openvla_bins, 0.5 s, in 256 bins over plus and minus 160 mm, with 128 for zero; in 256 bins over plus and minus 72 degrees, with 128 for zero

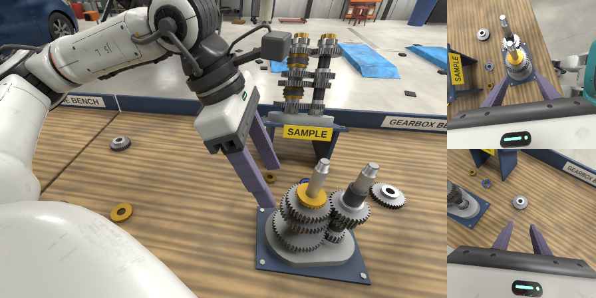R 471 106 354, -14 28 95, 97 -16 19, 47. L 76 52 358, 46 75 47, -27 62 -73, 73. Base. Head 40 40. Camera 455, 0 -76 -65

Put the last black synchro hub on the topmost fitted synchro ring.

128 128 128 128 128 128 93 40 137 148 127 142 136 146 128 128 128 128 128
